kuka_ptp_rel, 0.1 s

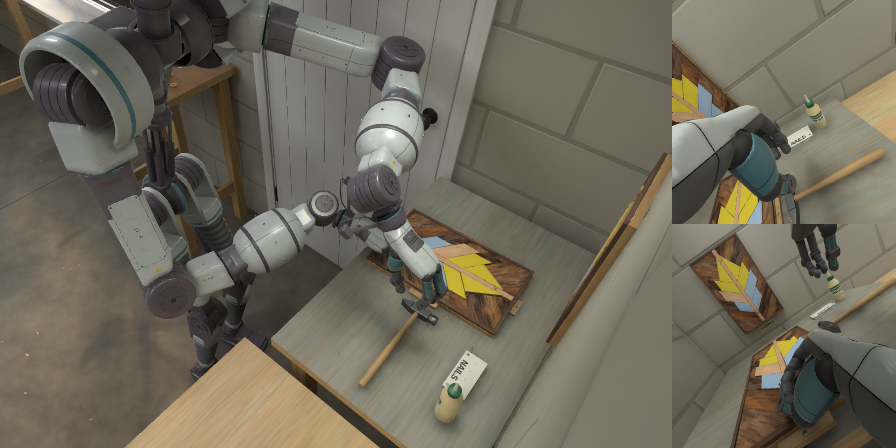R joints 23 11 -58 102 -48 -61 141, 608 168 891, 67 62 -40, 70 -71 7, 0, tips 24 51 133, 28 65 136, 9 55 81. L joints 85 24 -90 104 35 -74 75, 690 -100 1020, 9 -1 -100, -97 20 -9, 36, tips 21 -30 153, 33 -86 155, 9 -87 154. Torso joints 557. Base. Camera 787 -750 1897, -27 63 -73, 90 43 3

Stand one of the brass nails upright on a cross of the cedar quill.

R: PTP_REL {A1 0.02, A2 0.02, A3 0.01, A4 0.09, A5 0.00, A6 -0.02, A7 -0.03}
L: PTP_REL {A1 -1.10, A2 -0.24, A3 -0.74, A4 -0.79, A5 -1.51, A6 0.80, A7 0.73}
L: GRIP(36.7)
